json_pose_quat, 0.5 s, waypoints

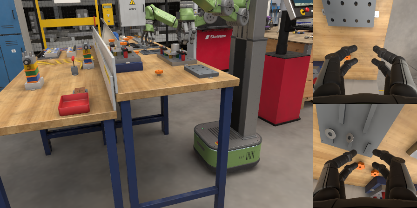R 536 -384 959, 19 8 -98, -39 92 -1, 37, tips 18 -26 147, 18 26 147, -18 26 146, -18 -26 147. L 529 416 1069, 0 0 -100, -1 100 0, 36, tips 19 26 147, 18 -26 147, -18 -26 147, -18 26 147. Base. Camera 993 1557 1225, -24 -90 -37, -96 27 -4
{"right": {"position": [0.536, -0.384, 0.959], "rotation": [0.104, -0.198, 0.974, 0.018], "gripper": 0.037, "thumb": [0.018, -0.026, 0.147], "index": [0.018, 0.026, 0.147], "middle": [-0.018, 0.026, 0.146], "ring": [-0.018, -0.026, 0.147]}, "left": {"position": [0.529, 0.416, 1.069], "rotation": [0.002, -0.004, 1.000, -0.002], "gripper": 0.036, "thumb": [0.019, 0.026, 0.147], "index": [0.018, -0.026, 0.147], "middle": [-0.018, -0.026, 0.147], "ring": [-0.018, 0.026, 0.147]}, "base": [0.000, 0.000, 0.000]}

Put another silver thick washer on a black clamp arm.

{"right": {"position": [0.549, -0.491, 0.936], "rotation": [0.130, -0.004, 0.992, 0.000], "middle": [-0.018, 0.027, 0.146], "ring": [-0.018, -0.026, 0.146]}, "left": {"position": [0.528, 0.416, 1.069]}}
